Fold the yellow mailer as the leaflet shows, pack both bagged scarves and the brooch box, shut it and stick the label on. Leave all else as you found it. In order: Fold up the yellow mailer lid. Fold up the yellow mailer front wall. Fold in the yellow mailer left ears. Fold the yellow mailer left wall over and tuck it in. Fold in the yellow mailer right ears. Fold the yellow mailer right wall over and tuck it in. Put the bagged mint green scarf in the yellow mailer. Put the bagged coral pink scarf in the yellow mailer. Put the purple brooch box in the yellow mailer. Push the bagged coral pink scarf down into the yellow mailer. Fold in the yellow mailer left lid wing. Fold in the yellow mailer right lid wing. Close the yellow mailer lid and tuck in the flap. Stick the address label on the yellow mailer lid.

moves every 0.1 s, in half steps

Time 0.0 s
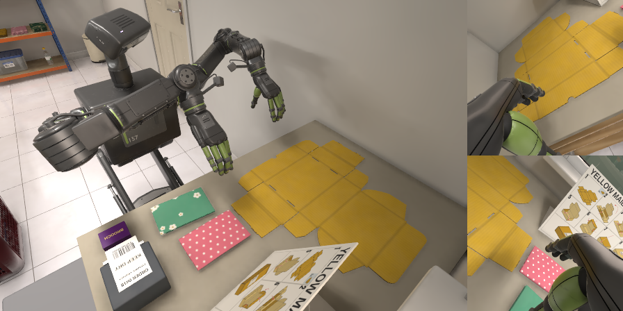C542 R487621384499600500564501423096t515488623i521606624m504606625r487607622l472604602e414583352 L529627455500600500435500576096t515512623i521394624m504394625r487393622l472396602e491592544

R498498498 L498498498
R498496498 L498494498
R498488500e502488502 L498486498e500490500
R498476500e502476502 L498476500e498476502
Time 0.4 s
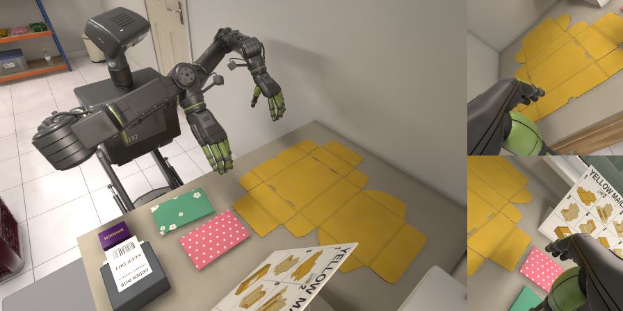C542 R487619384499600500564501423096t515488623i521606624m504606625r487607622l472604602e414582352 L529625455500600500435500576096t515512623i521394624m504394625r487393622l472396602e491592544

R498466500e502466502 L498466500e498466502
R498458498e502462502 L498458498e500462500
R498450498e502456504 L498450498e502460498
R498452500e502456504 L500450498e502460500
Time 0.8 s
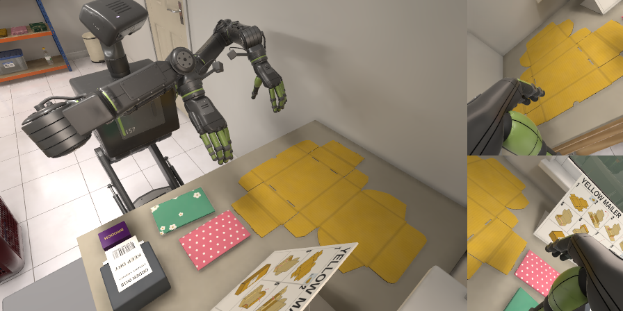C542 R487609384499600500564501423096t515488623i521606624m504606625r487607622l472604602e414573352 L529616455500600500435500576096t515512623i521394624m504394625r487393622l472396602e491584544

R498458500e502458502 L500456498e500460500
R498460498e502460502 L498460498e500460500
R498458498e502460502 L498458498e500460500
R498456498e502460502 L498456500e500460500
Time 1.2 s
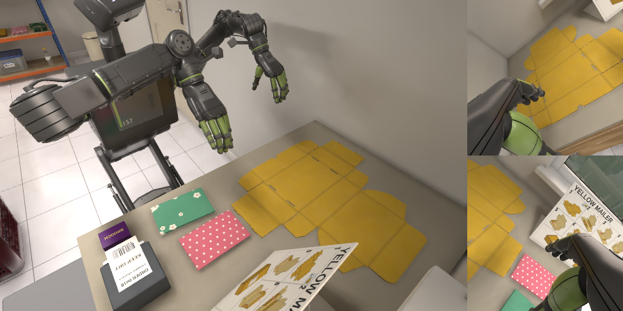C542 R487600384499600500564501423096t515488623i521606624m504606625r487607622l472604602e414564352 L529607455500600500435500576096t515512623i521394624m504394625r487393622l472396602e492575544

R498460500e502462502 L498460500e498460502
R498460500e502462502 L498460498e500462500
R498462500e502462502 L496460498e500464500
R498462498e502462502 L498460500e500464502
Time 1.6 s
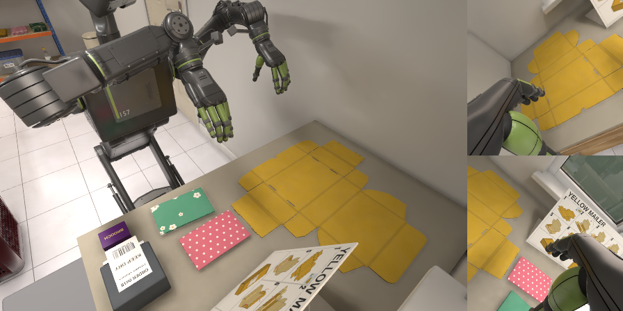C542 R487592384499600500564501423096t515488623i521606624m504606625r487607622l472604602e414556352 L529598454500600500435500576096t515512623i521394624m504394625r487393622l472396602e492566544

R498460498e502462500 L498460500e498462502
R498458500e502460502 L498458498e500460500
R498462500e502462502 L498462498e500460500
R498462500e502462502 L498460500e500462502
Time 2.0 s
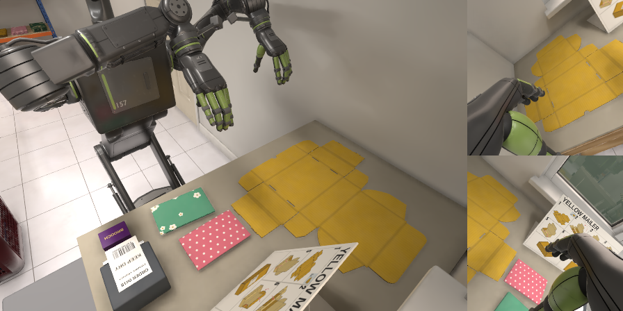C542 R487583384499600500564501423096t515488623i521606624m504606625r487607622l472604602e414547352 L530590454500600501435500576096t515512623i521394624m504394625r487393622l472396602e492557544

R498460500e502460500 L496458500e498460502
R496458500e502458500 L496456500e498458502
R496456500e502458500 L498456500e498458500
R496458498e502460502 L498458500e498458500
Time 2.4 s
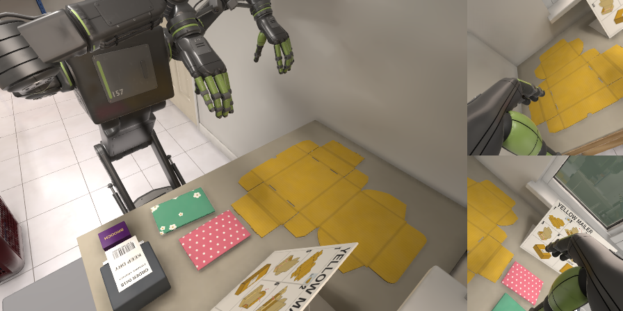C542 R487574384499600500564501423096t515488623i521606624m504606625r487607622l472604602e414538352 L530581455500600500435500576096t515512623i521394624m504394625r487393622l472396602e492548544

R498468500e502464500 L498468498e498462502
R498480500e504474500 L496478498e498470502
hold
R496496500
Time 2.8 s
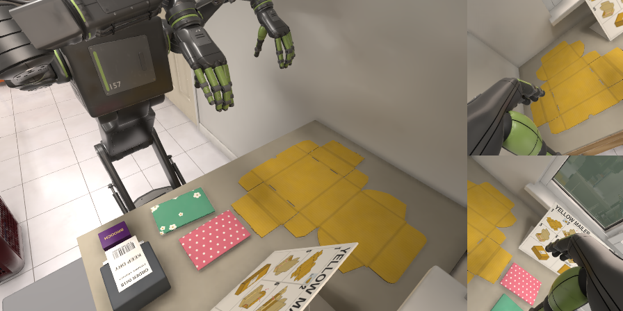C542 R487571384499600500564501423096t515488623i521606624m504606625r487607622l472604602e414532352 L529577454500600501435500576096t515512623i521394624m504394625r487393622l472396602e491542544

hold
hold
hold
hold
R498498502502500500500
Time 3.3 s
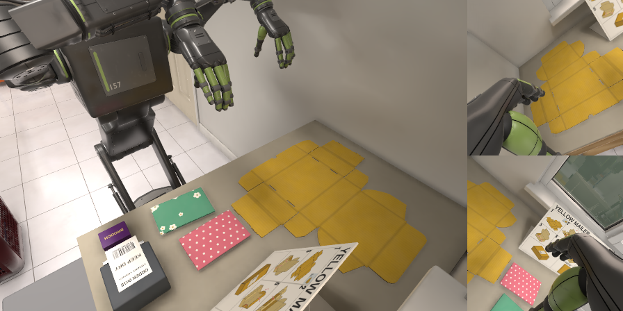C542 R487571384499600500564501423096t515488623i521606624m504606625r487607622l472604602e414533352 L529577454500600500435500576096t515512623i521394624m504394625r487393622l472396602e491542544

R498502506508500498500
R497508514514500497500
R499512522522502495500e496510492
R498514528532502496500e493512488
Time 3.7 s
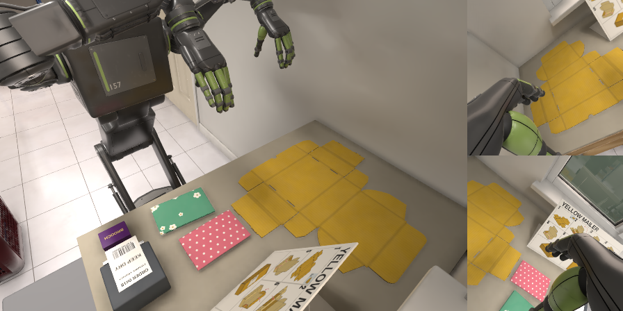C542 R487573387501599511564508423096t515488623i521606624m504606625r487607622l472604602e413535350 L529577454500600500435500576096t515512623i521394624m504394625r487393622l472396602e491542544

R498514536542504494500e491520481
R496514544550506495500e491528479
R495510552558510495500e489534477
R493500556568514496500e485538475
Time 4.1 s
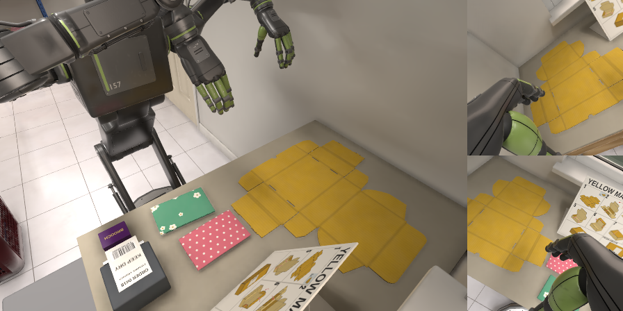C542 R487576398506589546561533428096t515488623i521606624m504606625r487607622l472604602e411540346 L529577454500600500435500576096t515512623i521394624m504394625r487393622l472396602e491542544

R493488558576516498500e481542473
R491474558584520501500e477546473
R491460552592526505500e472552470
R492444540598530509500e471558472
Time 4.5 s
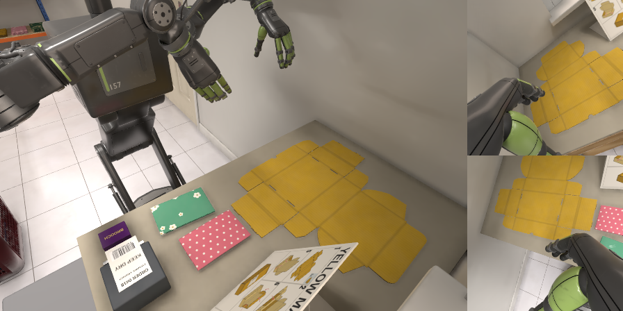C542 R487569412517545588550573453096t515488623i521606624m504606625r487607622l472604602e405550339 L529577454500600500435500576096t515512623i521394624m504394625r487393622l472396602e491542544

R493430524603532516500e463558472
R494418502611534522500e461558476
R497410476617534526500e457566478
R503412446620536533500e455568482
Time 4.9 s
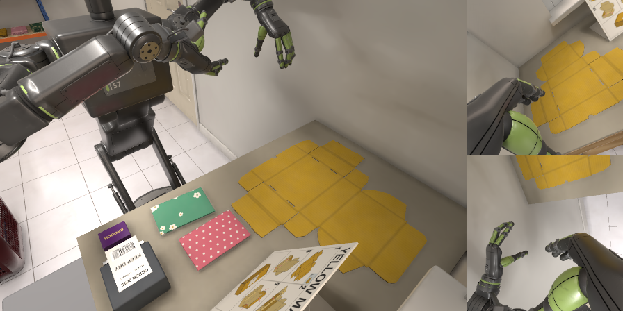C542 R488549414541473587531594514096t515488623i521606624m504606625r487607622l472604602e397563334 L529577454500600500435500576096t515512623i521394624m504394625r487393622l472396602e491542544

R505422414624536539500e449564485
R506438386628534541500e441562487
R505460362630532543500e440562493
R502490344632532545500
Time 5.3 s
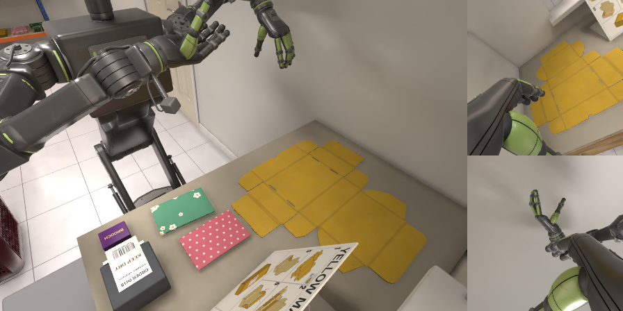C542 R491535388574436523520552583096t515488623i521606624m504606625r487607622l472604602e384577331 L529577454500600500435500576096t515512623i521394624m504394625r487393622l472396602e491542544

R495520333634532545500
R487556331634532543500
R477586339630532539500
R464612352628532537500
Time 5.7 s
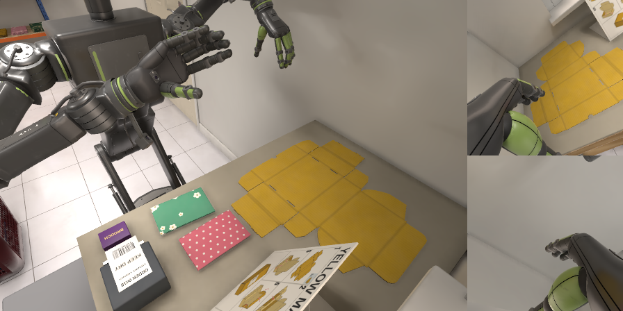C542 R489548349586479454539468587096t515488623i521606624m504606625r487607622l472604602e369588332 L529577454500600500435500576096t515512623i521394624m504394625r487393622l472396602e491542544

R449632371626536537500
R434648392620540535500
R420654416614542532500e433520516
R411652439604544532500
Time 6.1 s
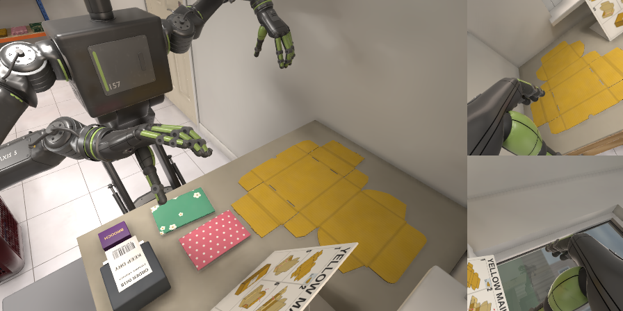C542 R475582325566552446570431518096t515488623i521606624m504606625r487607622l472604602e354594336 L529577454500600500435500576096t515512623i521394624m504394625r487393622l472396602e491542544

R404642459594548531500
R397630474586550531500
R394614488575550528500
R394598496563550527500
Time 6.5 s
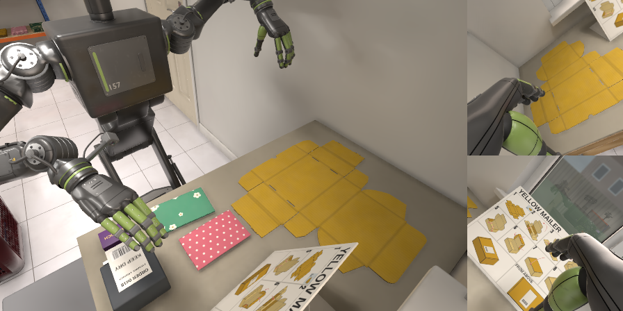C542 R452613319534591476576458451096t515488623i521606624m504606625r487607622l472604602e342595339 L529577454500600500435500576096t515512623i521394624m504394625r487393622l472396602e491542544

R398582502555550529500e465498514
R404566505547546527500e471500514
R409552507537542524500
R419540510529538524500
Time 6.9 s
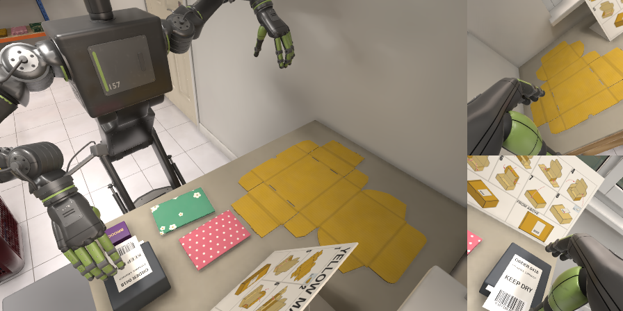C542 R430629322512599503557496418096t515488623i521606624m504606625r487607622l472604602e334594343 L529577454500600500435500576096t515512623i521394624m504394625r487393622l472396602e491542544

R429530508525534521500
R440524507519530517500 L500498502
R450518507515524515500e486500507
R460510508511518513500
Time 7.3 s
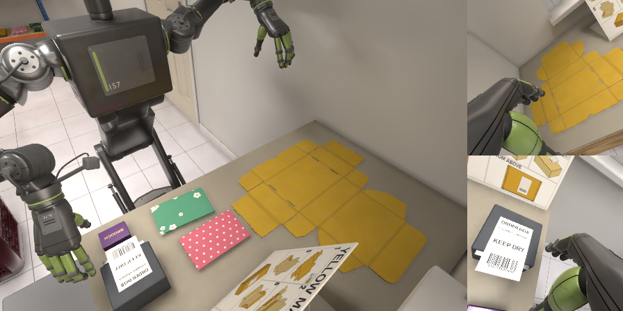C542 R416635324501599517536516408096t515488623i521606624m504606625r487607622l472604602e330592344 L529577454500600501435500576096t515512623i521394624m504394625r487393622l472396602e491542545

R472506506507512510500
R484504503504508506500
hold
R498498500
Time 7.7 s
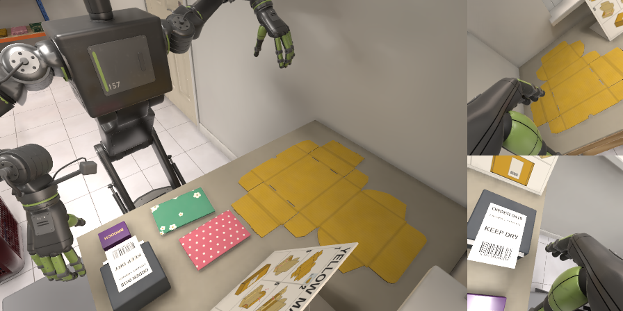C542 R411636325497598521529521406096t515488623i521606624m504606625r487607622l472604602e329592345 L529577454500600500435500576096t515512623i521394624m504394625r487393622l472396602e491542545

hold
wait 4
L502500498
L506500494498500500500
L513500491496500502500e516516497
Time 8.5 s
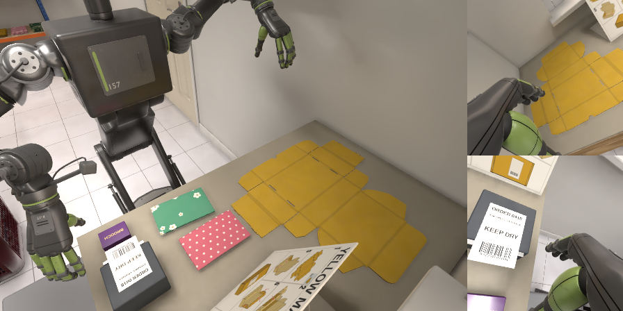C542 R411636325497598521529521406096t515488623i521606624m504606625r487607622l472604602e329592345 L530577454500600500435500576096t515512623i521394624m504394625r487393622l472396602e492542544

L519504485494500504500e527524491
L527506479492502504500e531526490
L531510476492502504500e535530486
L536514470492502506500e541536482
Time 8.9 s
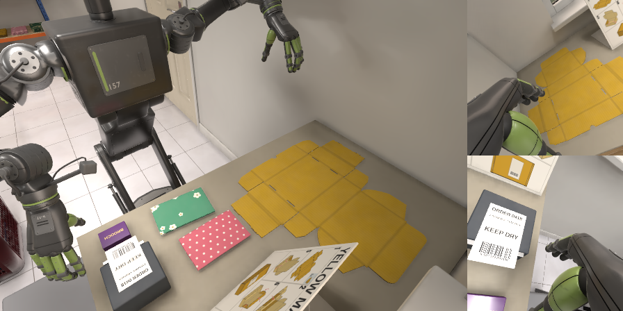C542 R412636325497598521529521406096t515488623i521606624m504606625r487607622l472604602e329592345 L536579449497600494436503576096t515512623i521394624m504394625r487393622l472396602e498548542

L538518464490500507500e545540474
L542524458490500507500e550544467
L543530450490502507500e552550461
L541536442492504508500
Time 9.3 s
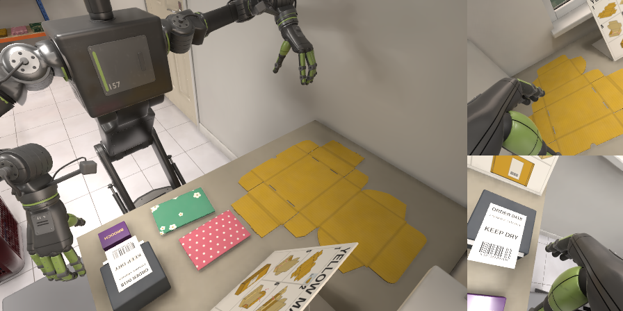C542 R412636325497598521529521406096t515488623i521606624m504606625r487607622l472604602e329592345 L546586438490599486436504577096t515512623i521394624m504394625r487393622l472396602e509558534

L540542434494504508500
L536550426496504508500
L531556418498504506500e552550427
L523560409500506506500e547546416
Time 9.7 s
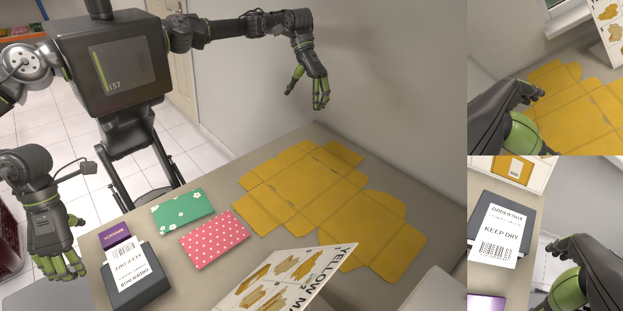C542 R412636325497598521529521406096t515488623i521606624m504606625r487607622l472604602e329592345 L553598421483597485439502579096t515512623i521394624m504394625r487393622l472396602e521570520

L515560401500508504500e541544410
L504566396502508502500e535542402
L494566392506510500500e527538399
L484566389508512498500e522534387
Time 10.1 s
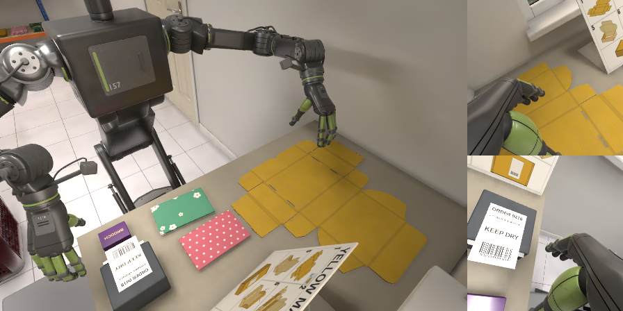C542 R412636325497598521529521407096t515488623i521606624m504606625r487607622l472604602e329592345 L554613397479597490445497584096t515512623i521394624m504394625r487393622l472396602e529579498

L474564388508512496500e512530388
L464560390510512493500e504524388
L458554394511514491500e496518388
L451550397511514489500e488514389
